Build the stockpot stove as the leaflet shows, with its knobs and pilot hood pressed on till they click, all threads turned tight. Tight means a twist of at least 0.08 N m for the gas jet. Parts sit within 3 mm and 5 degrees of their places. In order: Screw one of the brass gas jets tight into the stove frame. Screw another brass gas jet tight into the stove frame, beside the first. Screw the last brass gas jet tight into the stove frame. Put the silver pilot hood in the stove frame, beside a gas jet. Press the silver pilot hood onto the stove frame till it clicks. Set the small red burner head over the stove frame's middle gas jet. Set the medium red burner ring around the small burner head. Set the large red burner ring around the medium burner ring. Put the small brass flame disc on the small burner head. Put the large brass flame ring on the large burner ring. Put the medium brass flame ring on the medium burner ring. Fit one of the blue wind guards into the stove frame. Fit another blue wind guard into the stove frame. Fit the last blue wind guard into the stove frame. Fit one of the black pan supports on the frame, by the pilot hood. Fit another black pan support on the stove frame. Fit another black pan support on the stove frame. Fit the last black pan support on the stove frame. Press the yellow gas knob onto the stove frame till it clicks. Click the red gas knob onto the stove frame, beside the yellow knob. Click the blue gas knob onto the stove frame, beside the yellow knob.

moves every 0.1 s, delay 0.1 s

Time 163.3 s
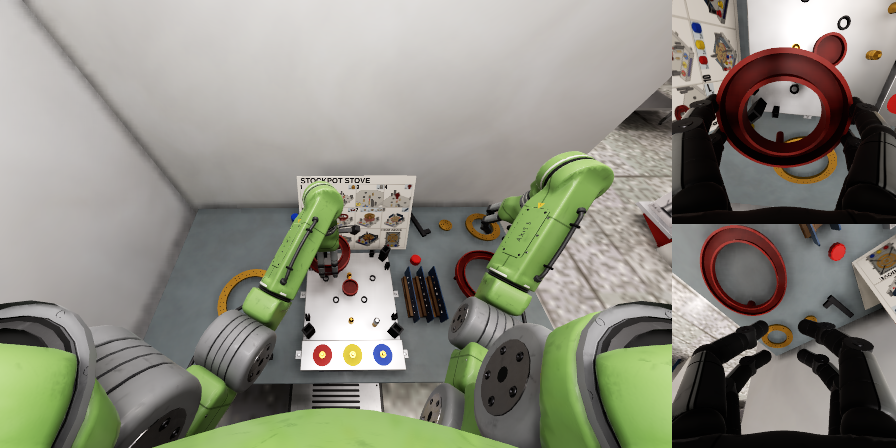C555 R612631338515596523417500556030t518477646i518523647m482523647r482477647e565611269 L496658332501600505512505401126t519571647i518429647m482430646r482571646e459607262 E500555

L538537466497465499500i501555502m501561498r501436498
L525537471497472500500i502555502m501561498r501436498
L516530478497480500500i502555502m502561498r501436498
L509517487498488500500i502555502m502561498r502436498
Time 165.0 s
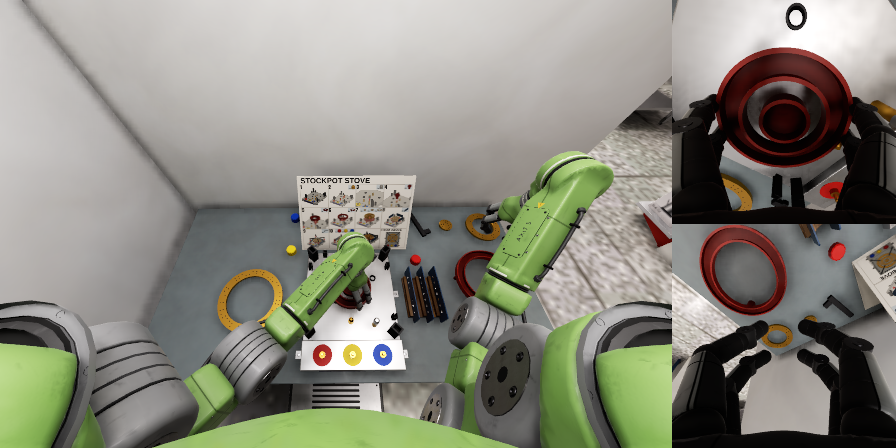C555 R612631338515596523417500555030t518477646i518523647m482523647r482477647e565611269 L511688318500600500559500419126t519571647i518429647m482430646r482571646e462615258 E500555

Li503554502m502560498r502436498
Rt500498500i500502500m500502500r500498500 L499500499t498470504i502546504m502552501r502445501
Rt500493500i500508500m500508500r500493500 Lt499488503i501519505m501522504r501477505
Rt500488500i500513500m500513500r500487500 Lt500501500i500500501m500500501r500500501
Rt500484500i500517500m500517500r500484500 Li500499500m500499500r500501500
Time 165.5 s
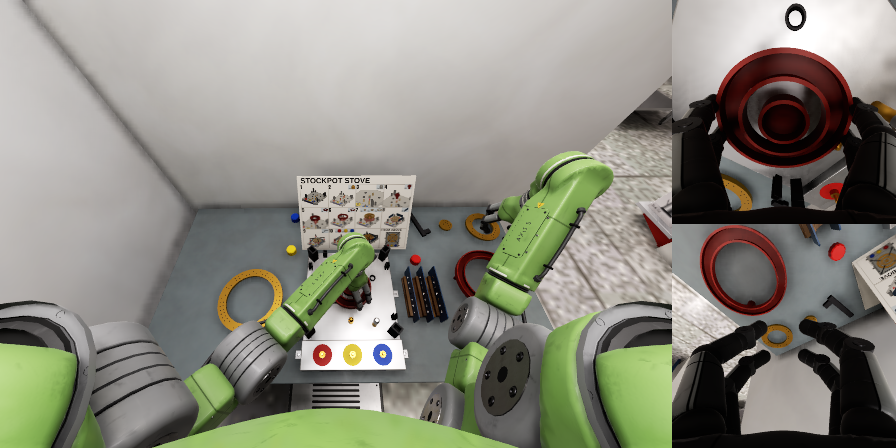C555 R612631338515596523417500555035t518474646i518525647m482525647r482475647e565611269 L512688318500600501559500419126t519572646i518428647m482430646r482571646e462615259 E500555

Rt500483500i500518500m500518500r500482500 Lt500501500i500499500m500499500r500501500
Rt500482500i500518500m500518500r500481500 Lt500501501m500499501r500501501
Rt500482500i500518500m500518500r500481500 Lt500503500i500497499m500496500r500503500
Rt500483500i500518500m500518500r500481500 Lt500508496i500492495m500491496r500508496
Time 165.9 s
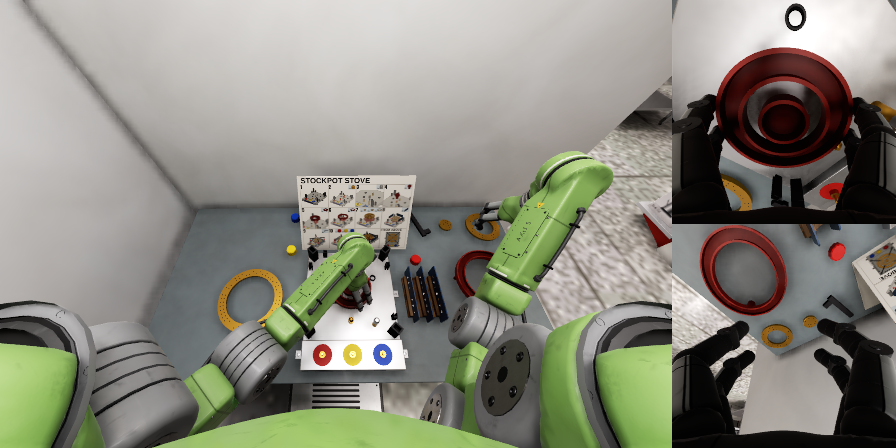C555 R612631338515596523417500555076t518454647i518546647m482546647r482455647e565611269 L512688318500600500559500419126t519575646i518425646m482426646r482575645e462615259 E500555

Rt500485499i500516499m500516499r500484499 Li500491495m500494497
Rt500491500 Lt499504497i500496497m500496497r500504497
Lt499500499i500499500m500499499
Rr500499500 Li500502501r500499500
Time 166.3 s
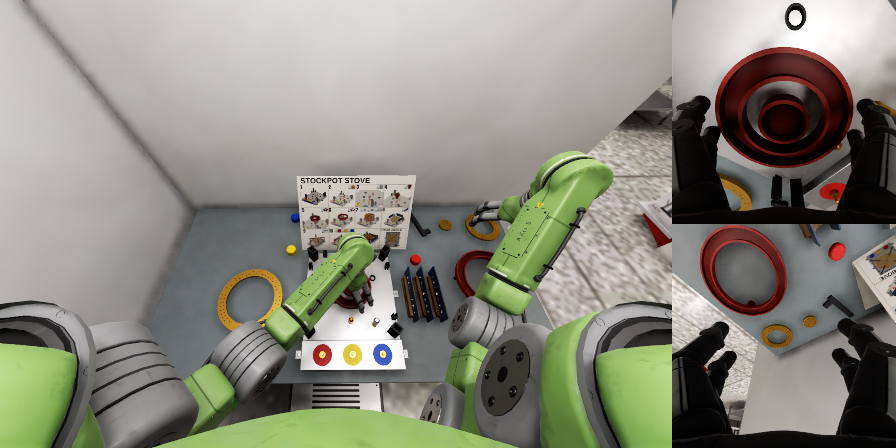C555 R612631338515596523417500555115t518434646i518565647m482565647r482434647e565611269 L512688318500600500559500419126t519582642i518417642m482419643r482582642e462615259 E500555

hold
hold
R499500499500499500500 L499499499
R502506498498491498500e500499500 L498490500500501500500e498505499
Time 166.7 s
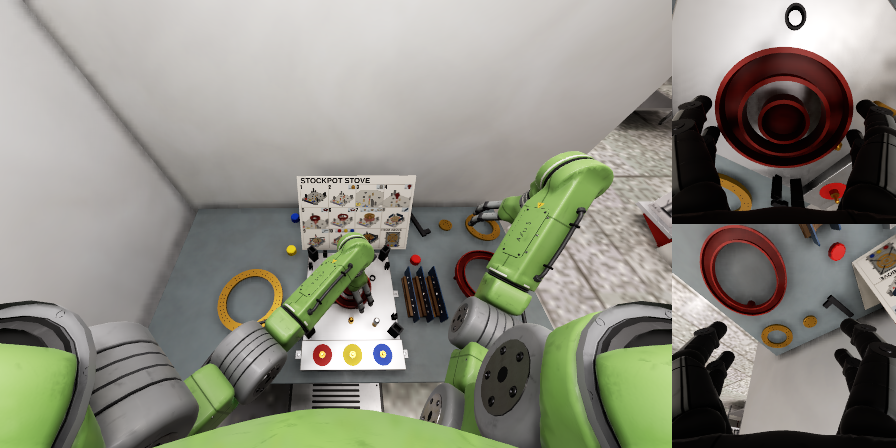C555 R612631338515596523417500555118t518433647i518567646m482567646r482433646e565611269 L512688318500600500559500419126t518581642i518419643m482419643r482581642e462615259 E500555

R507514496495480497500e502501499 L495478501501504500500
R513524494492466495500 L481469509502516500500e492500495
R517531493490455494500e504501500 L465464518504530501500e488502494
R518538492489449493500e507501500 L452462524505540503500t500500501e487503495
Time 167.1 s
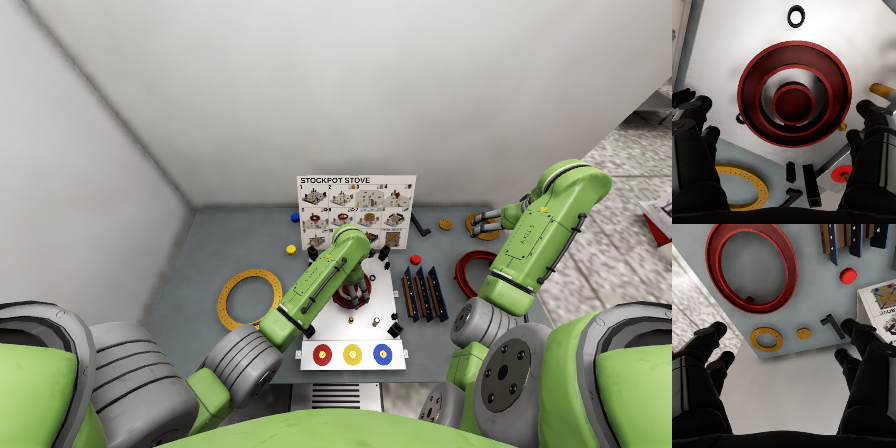C555 R616638337512597519403508523118t518433647i518567646m482567646r482433646e566611269 L507678320501600502546502411126t518581642i518419643m482419643r482581642e461615257 E500555

R519537492489447494500 L447460526506544504500
R519538492490447495500 L446460527506546505500
R519538492491447496500 L446460527505546506500
R519538493492446497500 L446459528505546507500
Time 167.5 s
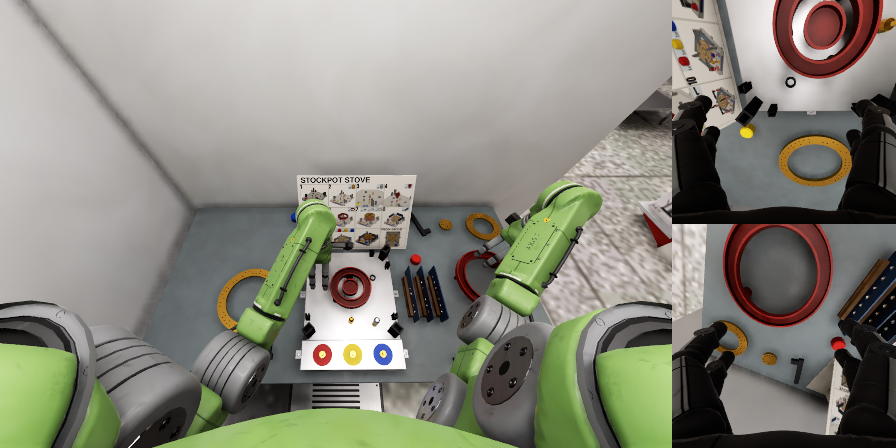C555 R624655334507599512415512449118t518433647i518567646m482567646r482433646e570611269 L486662332500599511485511402126t518581643i518419643m482419643r482581642e456615255 E500555

R520538493492446498500 L446459528506546508500
R520538492493446499500 L446459528506545509500
R520537492494447500500 L445459527506545510500
R516531493495455501500 L446459527505544510500
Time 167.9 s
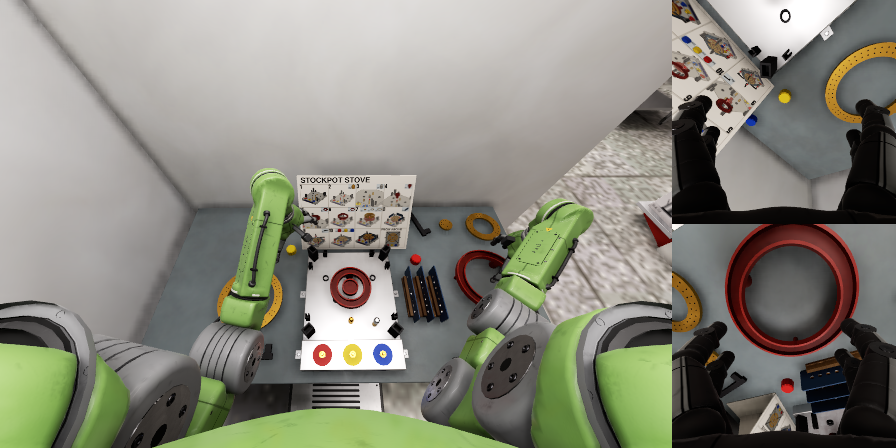C555 R632671331502600504476504403118t518433647i518567646m482567646r482433646e576611272 L464645343499598519428512432126t518581643i518419643m482419643r482581642e453613260 E500555

R512523495497466501500 L447460526505543511500
R506512497499480500500 L455466522505536510500
R502504498 L465474516504528509500
L479484508502516505500
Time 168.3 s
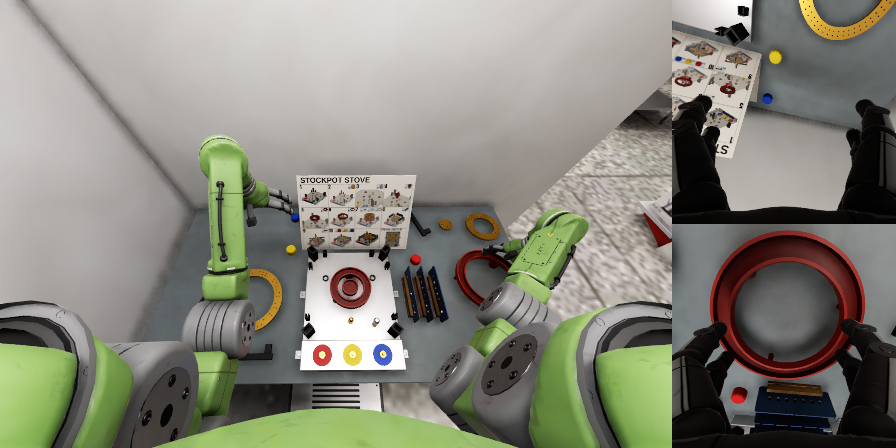C555 R636679329499600500517500401118t518433647i518567646m482567646r482433646e581610275 L446632353499597525403505478126t518581643i518419643m482419643r482581642e449610270 E500555

L491493502501506502500
R499499499500500500500
R500499499
hold
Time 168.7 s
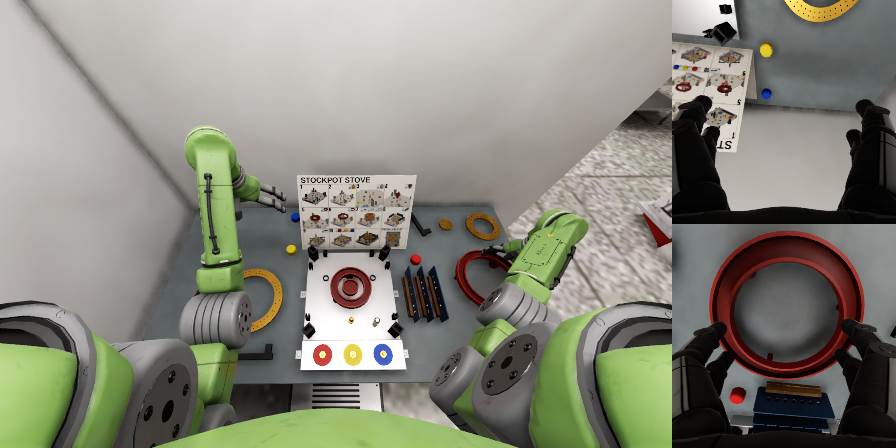C555 R637680329500600500518500402118t518433647i518567646m482567646r482433646e582610275 L441628355498596527400500493126t518581643i518419643m482419643r482581642e448608273 E500555

hold
hold
R498498499 L498500499
R498498499 L498501499
R498498499
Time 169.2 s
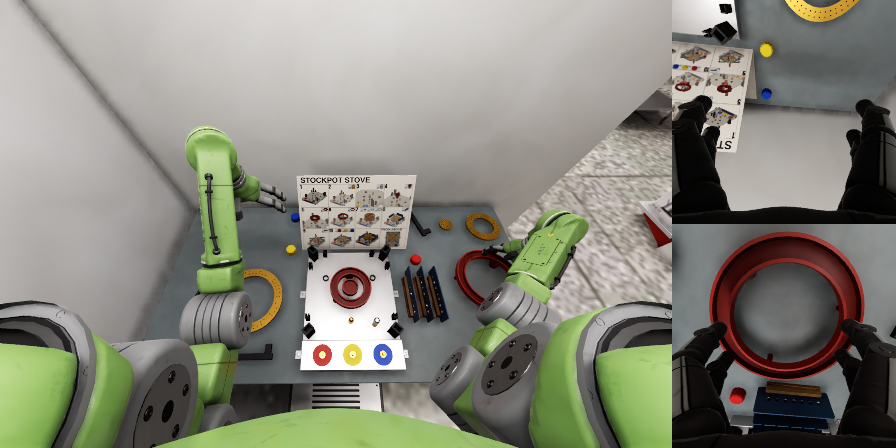C555 R636680329500600500518500402118t518433647i518567646m482567646r482433646e581610275 L441628355498596527400500492126t518581643i518419643m482419643r482581642e448609273 E500555

hold
hold
R498510498e500500500
R497522497
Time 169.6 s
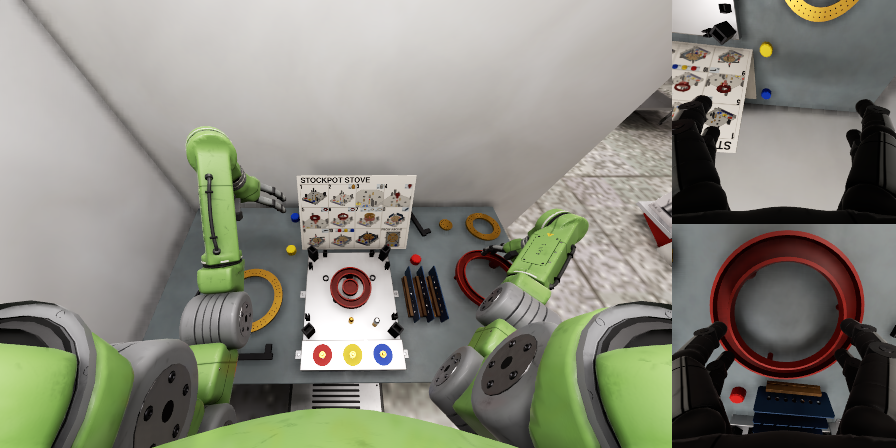C555 R636679329500600500518500402118t518433647i518567646m482567646r482433646e581610275 L441628355498596527400500492126t518581643i518419643m482419643r482581642e447609273 E500555

R497529496
R498528497
R499523498
R499517499
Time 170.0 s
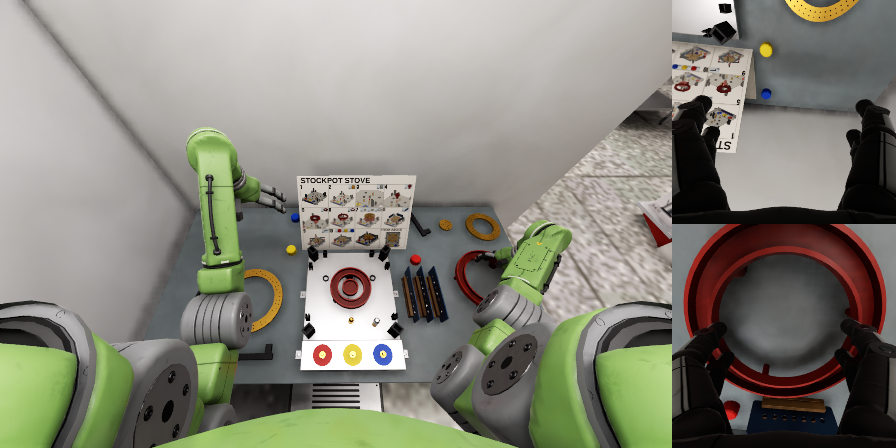C555 R636690328499600500518500402118t518433647i518567646m482567646r482433646e581614275 L441629355498596527400500492126t518581643i518419643m482419643r482581642e448609273 E500555

R499508499
R499502499
hold
hold
Rt500494499i500506500m500506500r500494500
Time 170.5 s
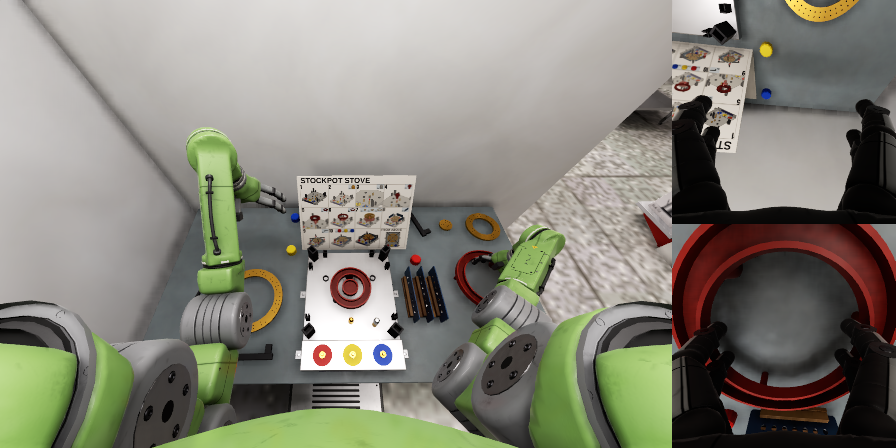C555 R635695328500600500518500402118t518433647i518567646m482567646r482433646e582616275 L441629355498596527400500492126t518581643i518419643m482419643r482581642e448609273 E500555

Rt500481493i500514496m500514496r500486496
Rt500479492i500521491m500521491r500483494
Rt500481491i500521490m500522489r500482492
Rt500481489i500527484m500528484r500476487
Rt500478486i500528484r500472483
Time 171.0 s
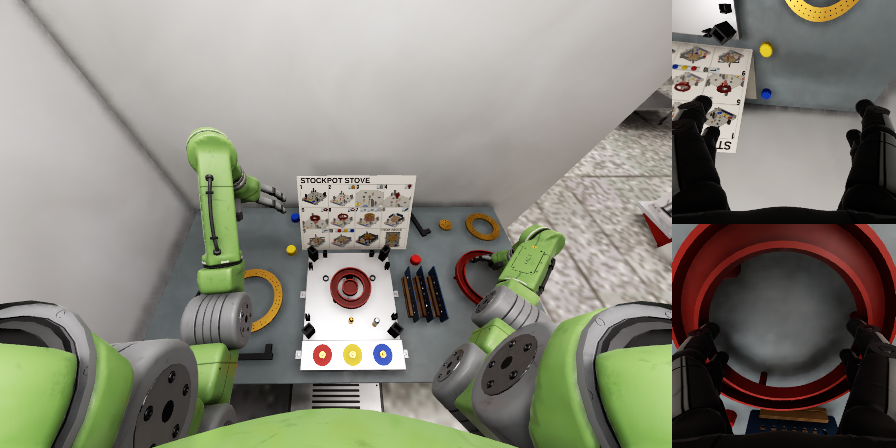C555 R635695328500600500518500402126t518426646i518573646m482572646r482426646e582616275 L441629355498596527400500492126t518581643i518419643m482419643r482581642e447609273 E500555

Rt501475483r500472483
Rt501475483
Rt501473484
Rt502469483r500472483
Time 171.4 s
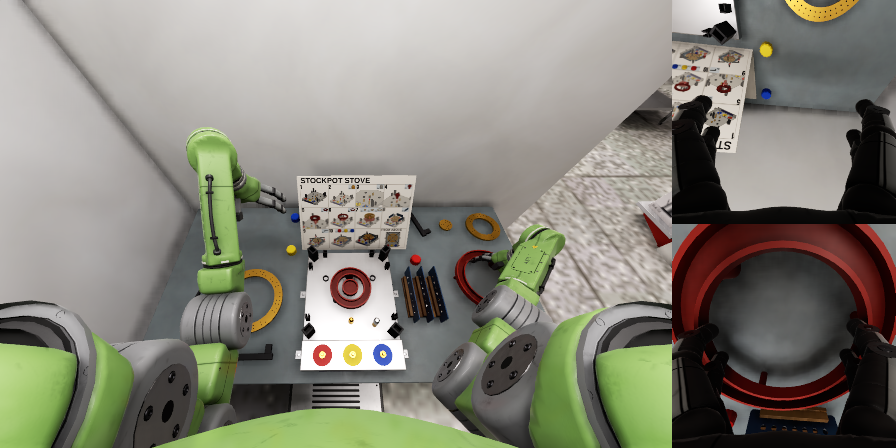C555 R635695328500600499518499402126t518426642i518573646m482572646r482426646e582615276 L441629355498596527400500492126t518581643i518419643m482419643r482581642e447609273 E500555

hold
hold
R499489500t501480492i500528484m500528484r500479488 L484499496500496500500
R497477500502501500500t501478490r500474484 L467499492500492500500
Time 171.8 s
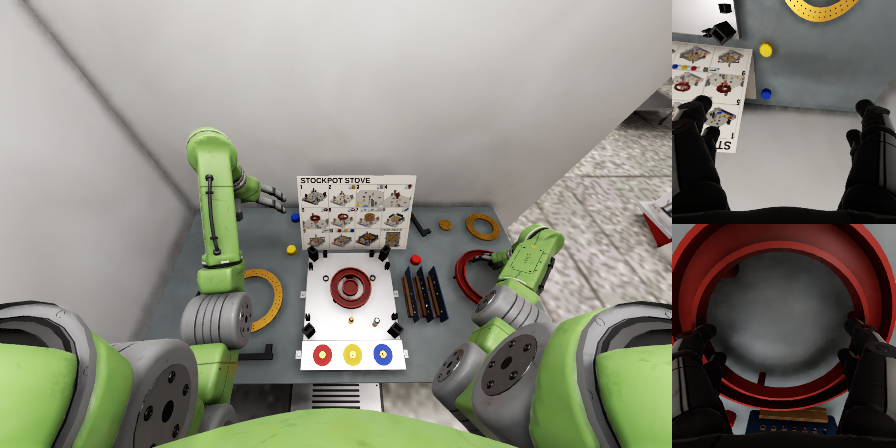C555 R636695328500600499518499402126t518424642i518571647m482570647r482424645e582615276 L441629355498596527400500492126t518581643i518419643m482419643r482581642e448609273 E500555

R488460502502507500500t501476487r500474483 L449500488500488500500
R476445504501513499500t501470480 L439500485500485500500
R465441506501519499500t502467476m500528485r500474483 L443500486500486500500
R458444507501523499500i500529485r500475484 L456500489501489501500
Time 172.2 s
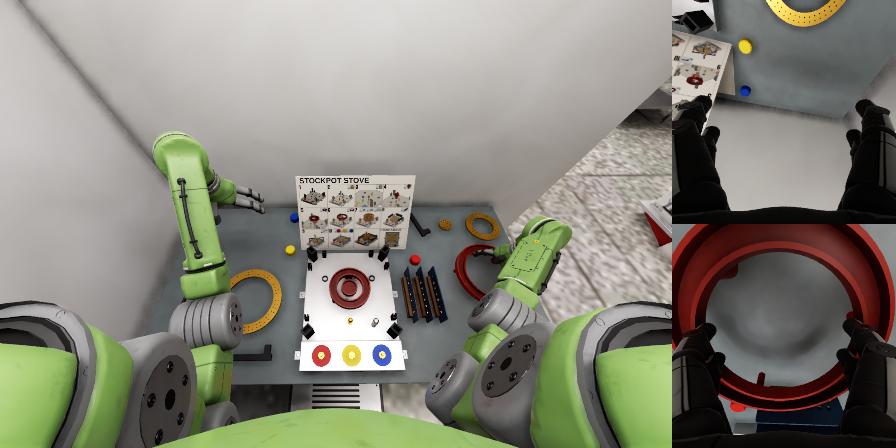C556 R631686328500600500511500401126t518422644i518569647m482569647r482423644e576613272 L426628352495596527402500479126t518581643i518419643m482419643r482581642e441609270 E500555

R450457509500528500500 L476500494501494501500
R444468511500532501500
R439482512500535501500
R436489512501536500500
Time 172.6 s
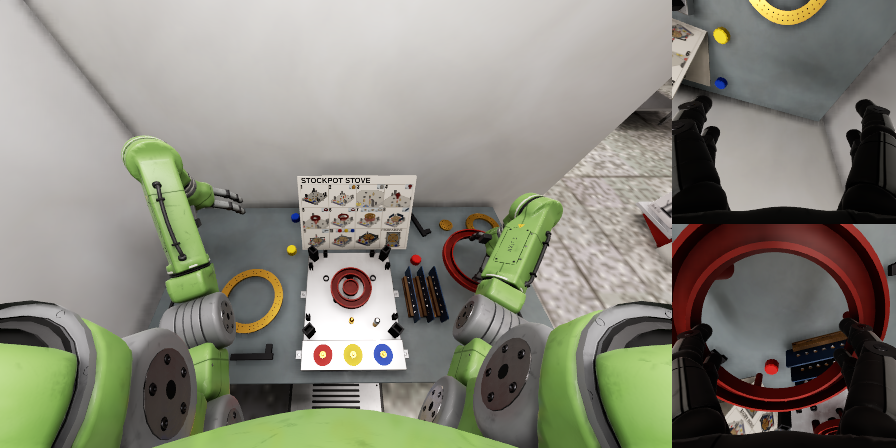C555 R612667332501600500469500405126t518419642i518566648m482566647r482419643e567611269 L412629349491596526406500467126t518581643i518419643m482419643r482581642e440609271 E500555

R435494511501536500500
R437494510501534501500
R448495508500527501500
R462495506500519500500e491502501
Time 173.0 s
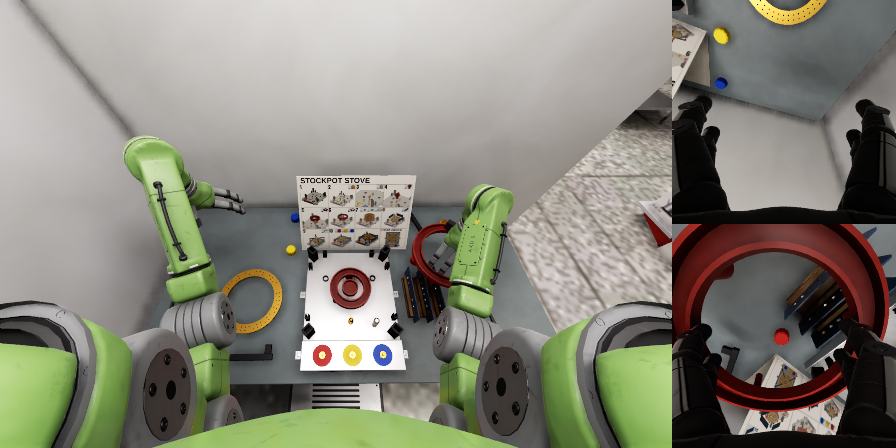C556 R585665337501600500425501433126t518419642i518566648m482565647r482419642e557615265 L412629349491596526406500467126t518581643i518419643m482419643r482581642e440609270 E500555

R481495503501510500500e496499501
R494495501e499498501
Re501498502
hold
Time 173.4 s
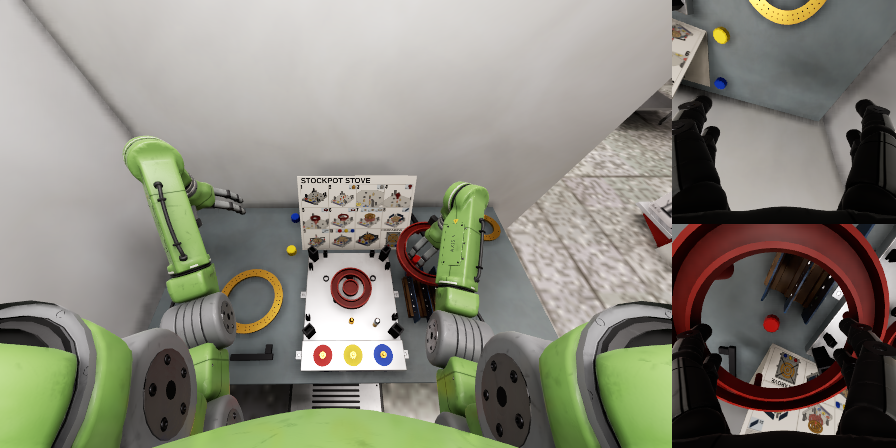C556 R576665339501600500414501449126t518419642i518566648m482565647r482419642e555617265 L412629349491596526406500467126t518581643i518419643m482419643r482581642e441609270 E500555

R500496499500499500500
hold
hold
R499495498 L499499497
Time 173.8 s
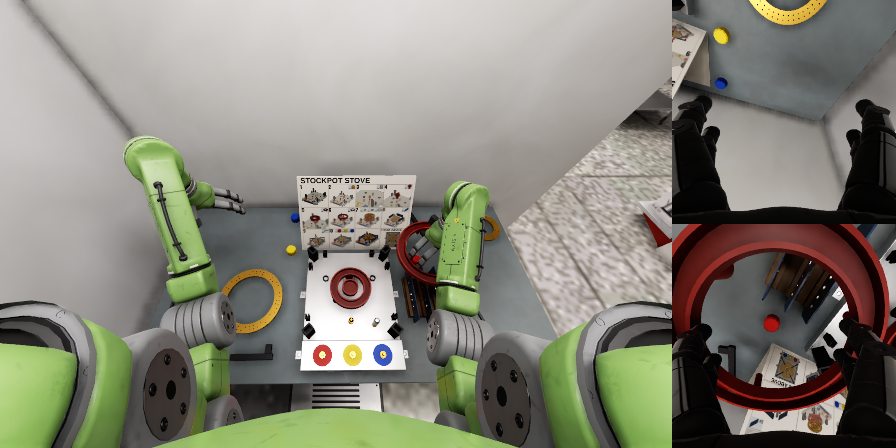C556 R576665339500600500415500448126t518419642i518566648m482565647r482419642e555616266 L412629349491596526406500467126t518581643i518419643m482419643r482581642e440609271 E500555

hold
hold
hold
hold
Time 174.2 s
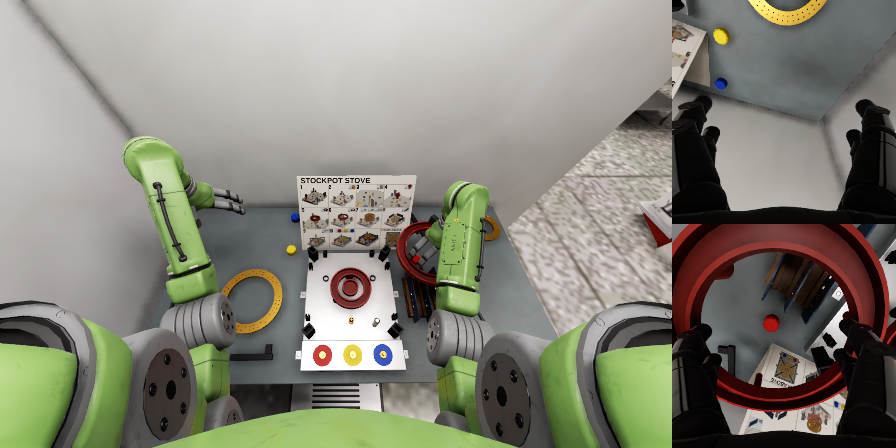C556 R576665339500600500415500448126t518419642i518566648m482565647r482419642e555616265 L412629349491596526406500467126t518581643i518419643m482419643r482581642e440609270 E500555

B502497500
B508487500
B516474500
L504499501 B523461500
B528453500
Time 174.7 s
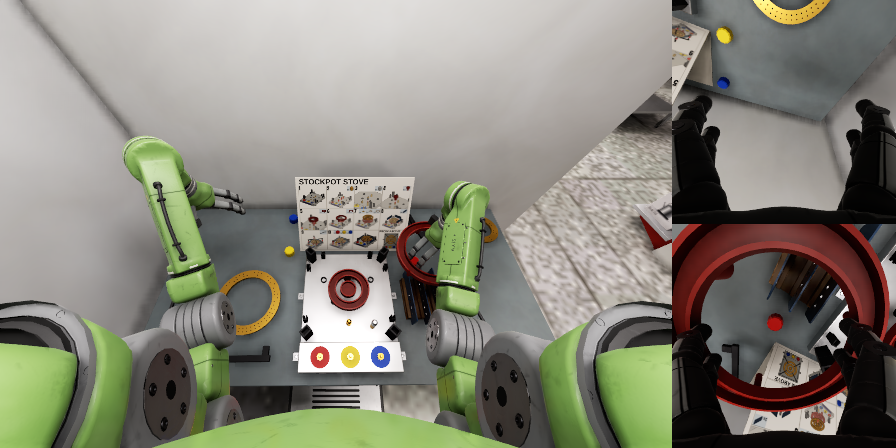C555 R577664340501600500415501448126t518419642i518566648m482565647r482419642e559616268 L413629350492596527406501467126t518581643i518419643m482419643r482581642e443609272 E500555

B530449500
B530450500
B526456500
B520467500
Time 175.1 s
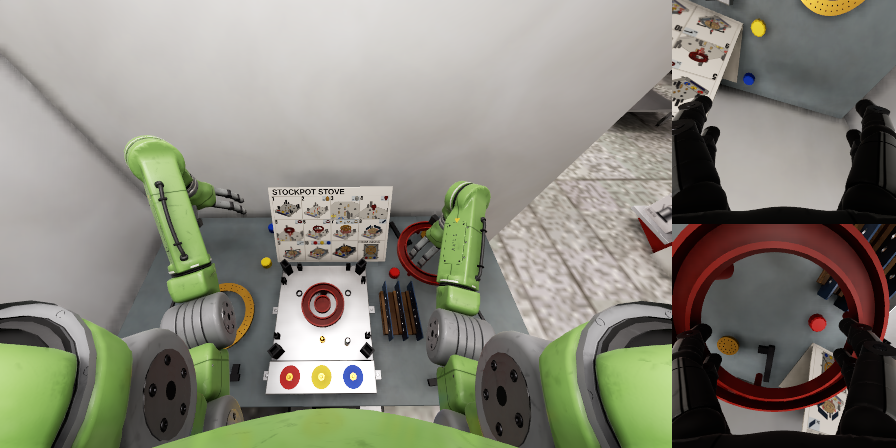C556 R575666339500600499415499448126t518419642i518566648m482565647r482419642e554616265 L412629349490596526406499467126t518581643i518419643m482419643r482581642e439609270 E500555

B512481500
hold
hold
hold
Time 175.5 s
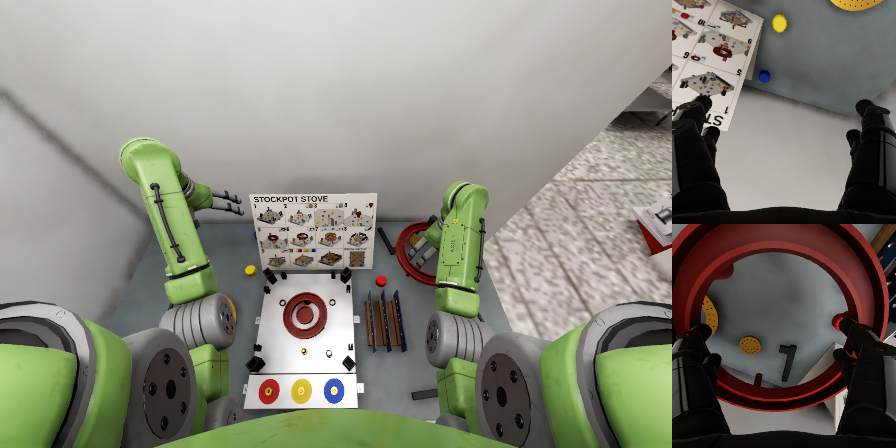C556 R574666338499600499415499448126t518419642i518566648m482565647r482419642e552616263 L410628348490596526406499467126t518581643i518419643m482419643r482581642e437609268 E500555

hold
hold
hold
hold
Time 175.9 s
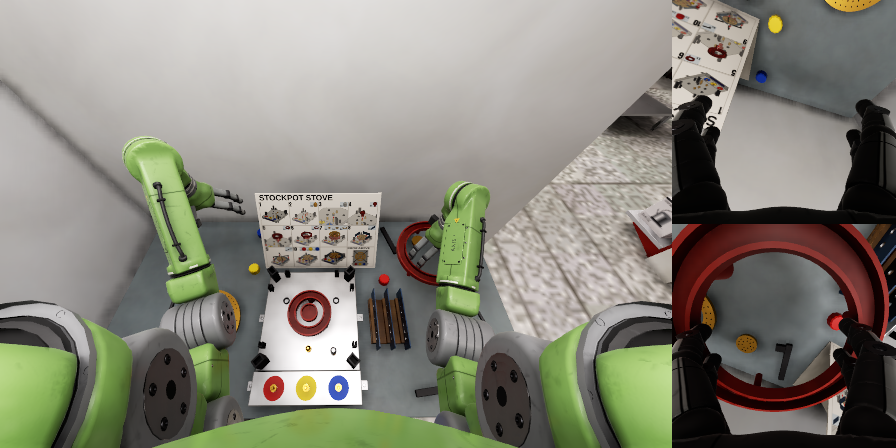C555 R576665339500600500415500448126t518419642i518566648m482565647r482419642e557616266 L412629349491596526406500467126t518581643i518419643m482419643r482581642e441609271 E500555

hold
hold
hold
R496481498
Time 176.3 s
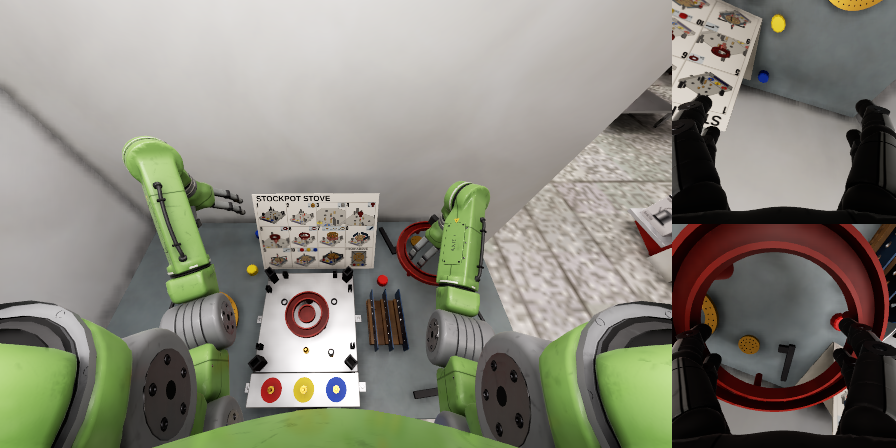C556 R575665339500600500415500448126t518419642i518566648m482565647r482419642e555616265 L412629349491596526406500467126t518581643i518419643m482419643r482581642e440609270 E500555

R491469498500503500500
R470468496501509500500
R447479491500516500500
R432488488500520500500
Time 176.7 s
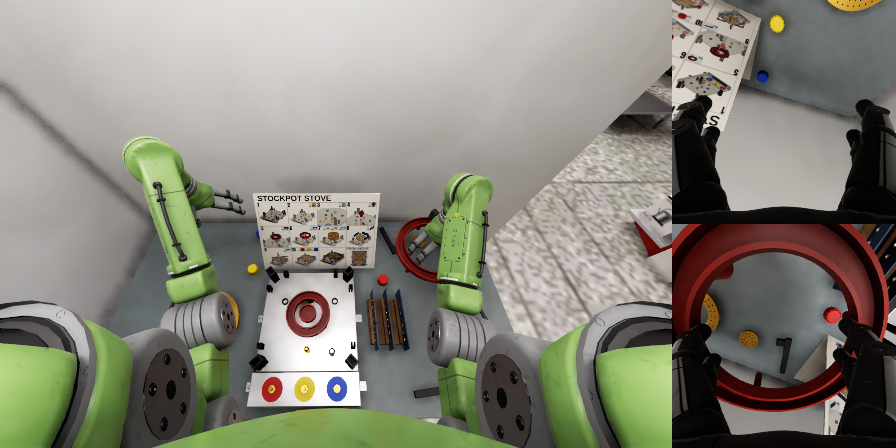C556 R571657338500600500412500453126t518418642i518565649m482565647r482419642e554613264 L412629349491596526406500467126t518581643i518419643m482419643r482581642e440609270 E500555

R428492487500521500500
R427496487500520500500
R429497487500520500500e487504497
R431497484500520501500e488501497
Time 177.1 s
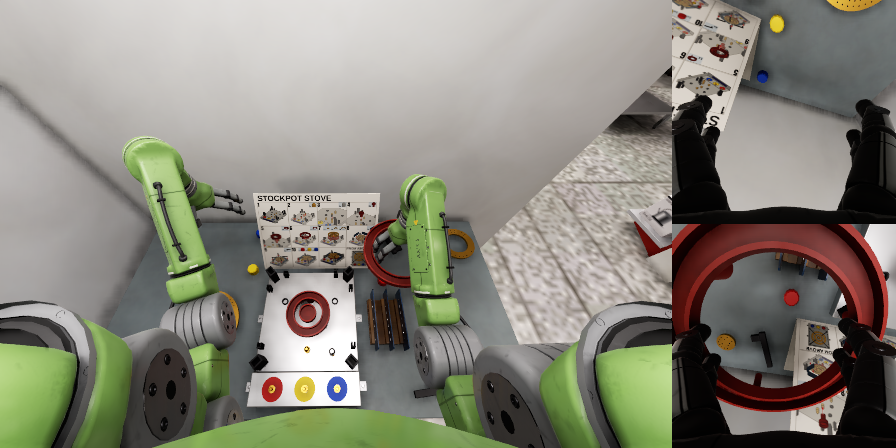C555 R543655334501600500402501481126t518418642i518565649m482565647r482419642e548616260 L412629349491596526406500467126t518581643i518419643m482419643r482581642e441609271 E500555

R433496478500521501500e489499495
R435496470500521501500e490499492
R438496464500521501500e492499490
R441496458500521501500e493499489
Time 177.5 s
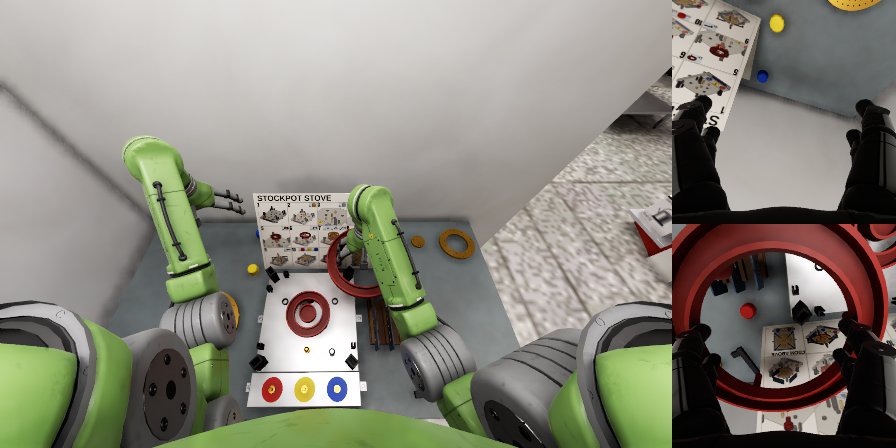C556 R515655325502600501401502513126t518418642i518565649m482565647r482419642e543617257 L412629349491596526406500467126t518581643i518419643m482419643r482581642e440609270 E500555

R443496456500521502500e493499491
R444498455500521502500e492499493
R447503456500521501500e490499496
R455518462499517501500
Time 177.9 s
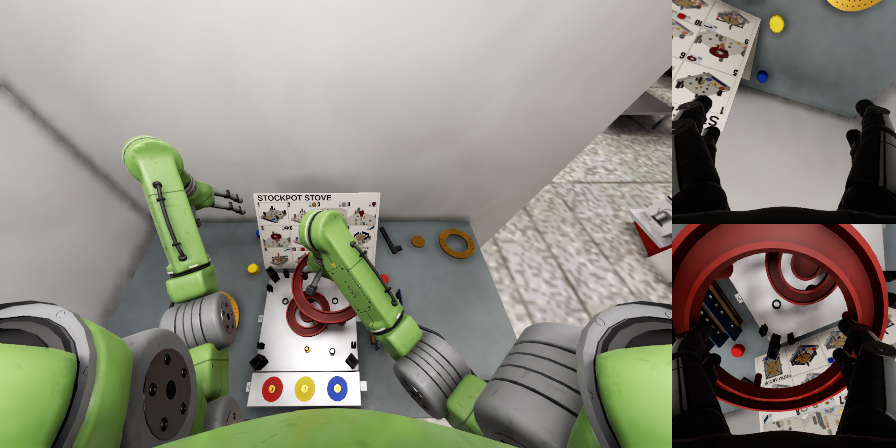C555 R492655309501600501410501543126t518418642i518565649m482565647r482419642e540617254 L412628349491596526406500467126t518581643i518419643m482419643r482581642e441609271 E500555

R465532470499513501500e493515497
R481537483499507501500
R493532493
R500518498
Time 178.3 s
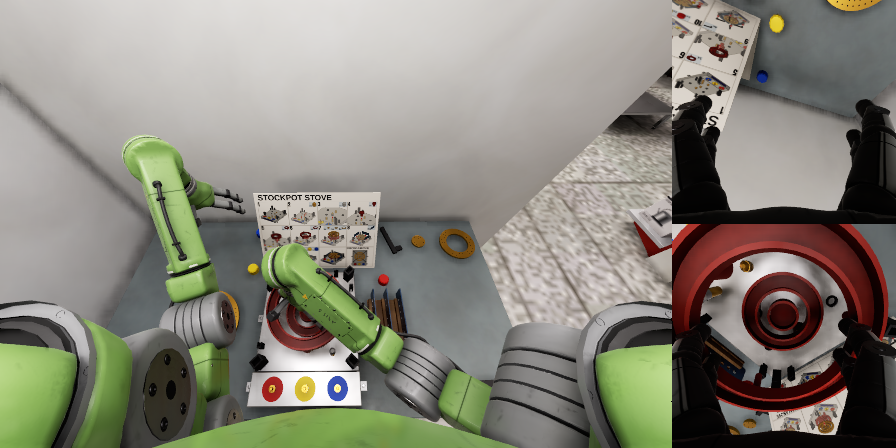C555 R477667297502600501421501561126t518418642i518565649m482565647r482419642e537622253 L412628349491596526406500467126t518581643i518419643m482419643r482581642e441609271 E500555

hold
hold
hold
hold
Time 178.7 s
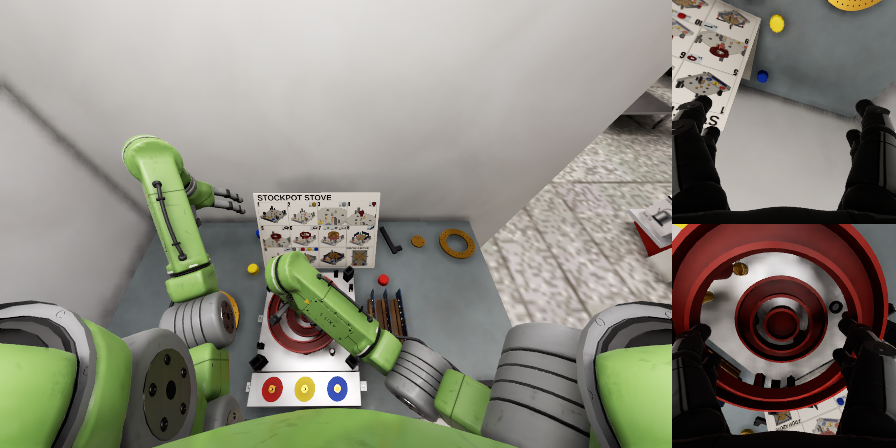C555 R477672297501600500421500561126t518418642i518565649m482565647r482419642e538625252 L412628349491596526406500467126t518581643i518419643m482419643r482581642e441609271 E500555

hold
R502497499
R503497499
hold
